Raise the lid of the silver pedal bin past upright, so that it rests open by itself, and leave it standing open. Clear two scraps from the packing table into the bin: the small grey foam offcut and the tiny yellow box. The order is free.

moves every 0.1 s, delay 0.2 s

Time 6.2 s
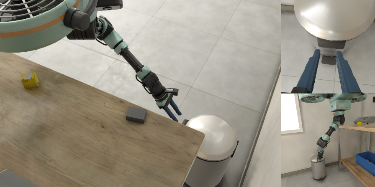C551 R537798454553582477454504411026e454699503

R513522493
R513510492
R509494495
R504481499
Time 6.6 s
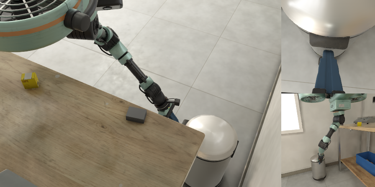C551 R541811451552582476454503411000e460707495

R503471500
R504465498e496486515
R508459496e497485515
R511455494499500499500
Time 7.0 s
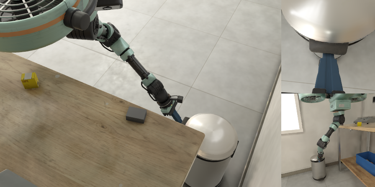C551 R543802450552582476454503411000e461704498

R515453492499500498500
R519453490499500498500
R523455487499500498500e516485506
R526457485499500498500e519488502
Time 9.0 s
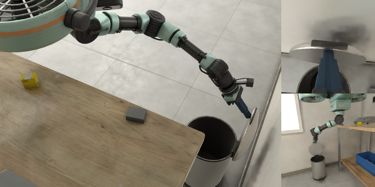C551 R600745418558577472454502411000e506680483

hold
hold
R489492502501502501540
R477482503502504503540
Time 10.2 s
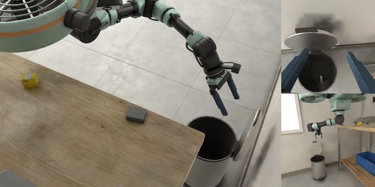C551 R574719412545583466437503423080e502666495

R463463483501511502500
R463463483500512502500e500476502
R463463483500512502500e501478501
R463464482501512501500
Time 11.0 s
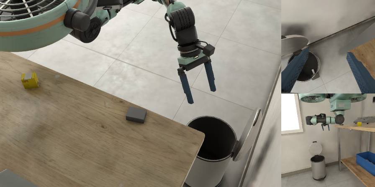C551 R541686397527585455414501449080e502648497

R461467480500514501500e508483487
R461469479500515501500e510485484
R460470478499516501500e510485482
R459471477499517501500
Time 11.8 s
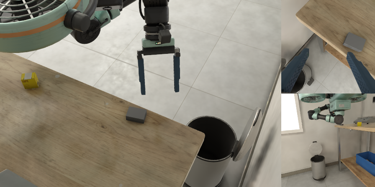C551 R505659378503585447400500495080e510633483

R479498485498515500500e515517475
R487501490498510500500e515527475
R494501495499505500500e510521484
Re503507495
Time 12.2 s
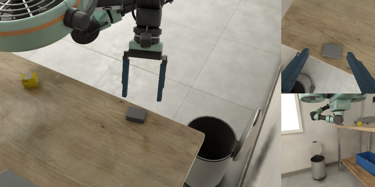C551 R494656371489584446402500519080e516635472

hold
R501500501500500500500
hold
R499502500
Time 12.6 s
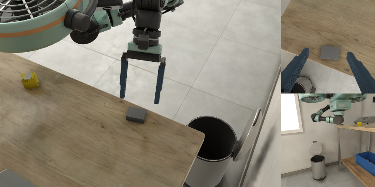C551 R493656370488583446402500522080e519640467

R496508499500502500500e502509498
R494515498500504500500e505521493
R495520496
R496523493500501500500
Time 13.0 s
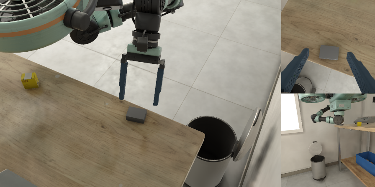C551 R492658370487583446403500524080e519642467

R497521493
R498516494
R499508497
R500502499
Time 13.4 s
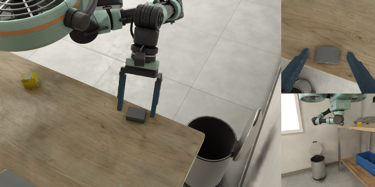C551 R491668367486583447403500526080e520650464

hold
R500500500
R500500500500500500460
R500500500500500500460
R500500500500500500460
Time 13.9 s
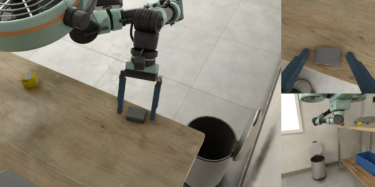C551 R490669367486583447403500526080e520651464

R500500500500500500472
hold
R500500500500500500497
hold
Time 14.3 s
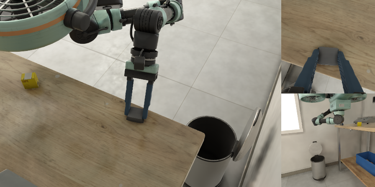C551 R490669367486583446403500526037e520651464

hold
R500499500
R501487501
R502475502e500483498
R505472504e500485497
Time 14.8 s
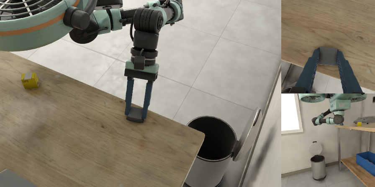C551 R490668367486583446403500526036e520651464

R507476505e501495493
R504486503e501500494
R501496501e501503498
Re500500500
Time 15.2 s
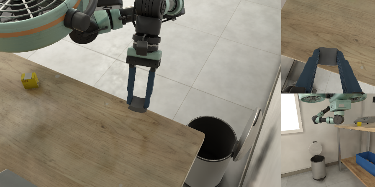C551 R492657368486583447403500526035e521646462

hold
hold
hold
R510498507500495500500
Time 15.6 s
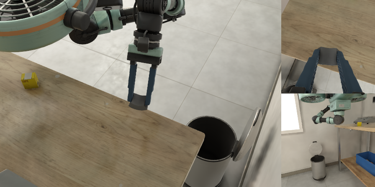C551 R493656369486583447403500526035e521646462

R521497515500490500500
R530503523500485500500
R535512526500482500500e489511533
R536522528500482499500
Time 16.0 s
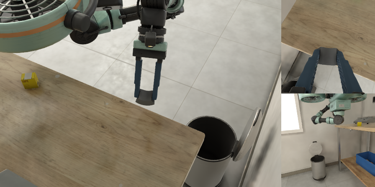C551 R499656373491583445401500516035e520647466

R535530528501482499500
R532536526502483500500e483524530
R530540525502484500500e481525527
R528542524501485500500e479528524
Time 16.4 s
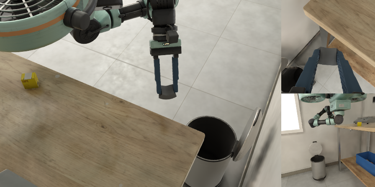C551 R515667385507583445401500488035e514655480

R526543523501486500500
R525544522502486500500
R524545521502487500500
R523546520502488500500
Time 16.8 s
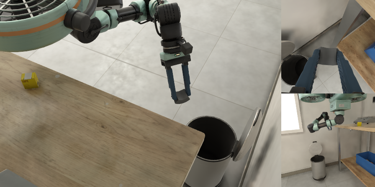C551 R527686396519584450406500466035e505668491

R521547520501488500500
R520547519501488501500e477523508
R520547519502489501500
R519548519502490500500e481512507
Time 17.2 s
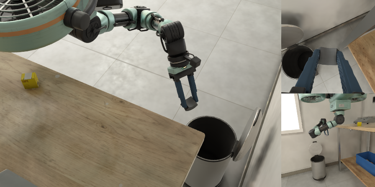C551 R537707405527585455414500449035e494681496

R518548518501490500500e486498512
R518549517500490500500e494487512
R517549518501490500500e500484510
R516549518501490501500e502490504
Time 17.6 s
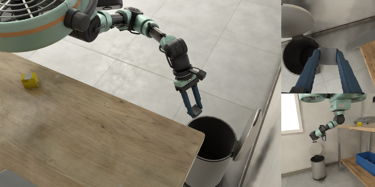C551 R546729413533586462424501436035e486686500

R516549517500491501500e503497499
R516549516500491500500e501508495
R516549515501491500500e498519491
R515549514501492500500e496524487
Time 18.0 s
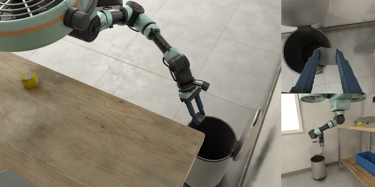C551 R553751421537587468434500425035e486682502

R514550514500492500500e501518487
R514551514500492500500e506514485
R515550513501492499500e504518481
R515550511500492499500e502523476
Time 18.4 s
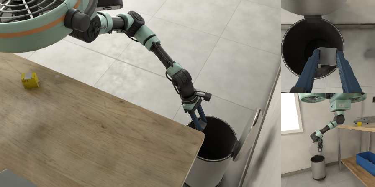C551 R560774427541587473444500417035e486690497

R514551509500492499500e502525473
R514549508501493499500e503524469
R513545506501494499500
R510536504500495498500
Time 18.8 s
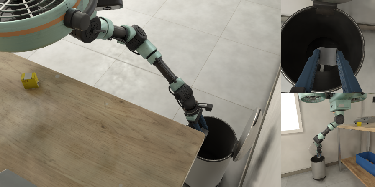C551 R566797432544587478454501411035e488699487

R507526501500496498500
R504514500
R501504500500499500500
hold
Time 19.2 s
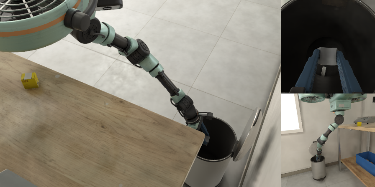C551 R570811433547586482460503408035e490706474

hold
R500500500500500500540
R500500500500500500540
R500500500500500500540
R500500500500500500531
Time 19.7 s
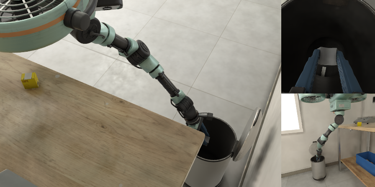C551 R570812433547586482461502408042e491707472

hold
hold
hold
hold
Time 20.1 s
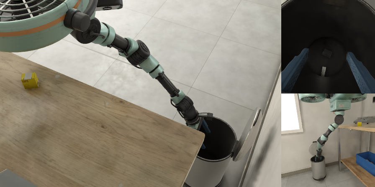C551 R570812433547586482461502408080e491707472

hold
hold
hold
hold
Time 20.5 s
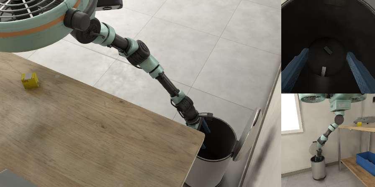C551 R570812433547586482461502408080e491707472

R500499500
R500496500e500497500
R500493500e500493499
R500490500e500490499
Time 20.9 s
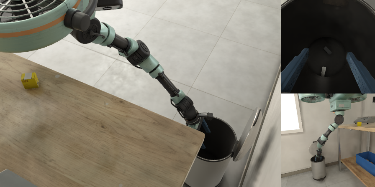C551 R570811433547586482461502408080e491707472

R500487500e500487499
R500484500e500483499
R500481500e501480499
R500478500e500479501
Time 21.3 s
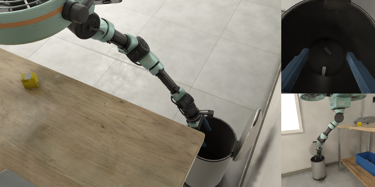C551 R570806433547586482461502408080e491702472

R500476500e499479503
R500475500e499479504
R500476500e500479503
R500479500e500480500
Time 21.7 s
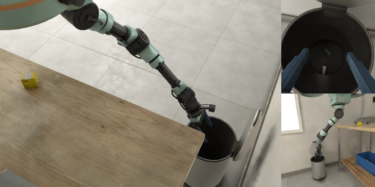C551 R570796433547586482460502408080e490693473

R500481500e500480499
R499481500e501480499
R500480500e501479499
R500480500e500479499
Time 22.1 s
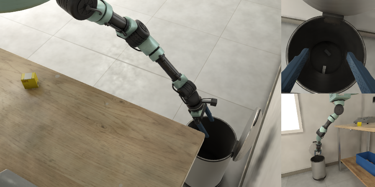C551 R570786433547586482461502408080e490684474

R500479500e500479500
R500478500e500479501
R500480500e500480500
R500480500e500480500
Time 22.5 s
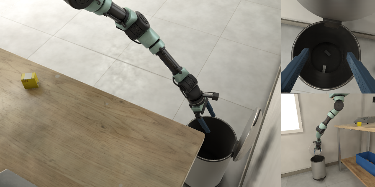C551 R570777433547586482461502408080e490674474

R500480500e500480500
R500480501e500480500
R500479500e500480500
R500480500e500480500
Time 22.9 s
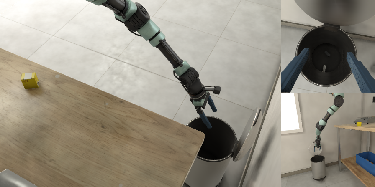C551 R570767433547586482461502408080e490665474

R500481500e500480499
R500479500e500480500
R500479500e500479500
R500479500e501479500
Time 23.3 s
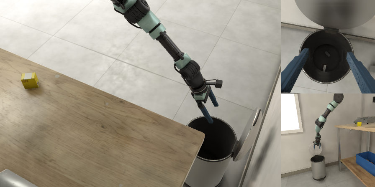C551 R570758433547586482461502408080e490656474

R500480500e501480499
R500480500e500480500
R500481500e500480500
R500481500e500481499
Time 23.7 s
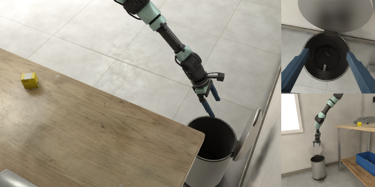C551 R570749434547586482461502408080e490646474

R500480500e500480499
R500479500e500479501
R500480500e501480500
R500480500e500480500
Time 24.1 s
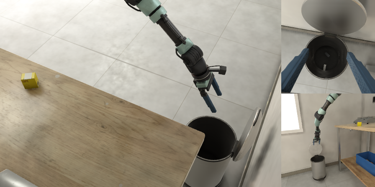C551 R570740433547586482461502408080e490638474

R500480500e500480499
R500480500e500480499
R499479499e500480500
R500479499e500479500
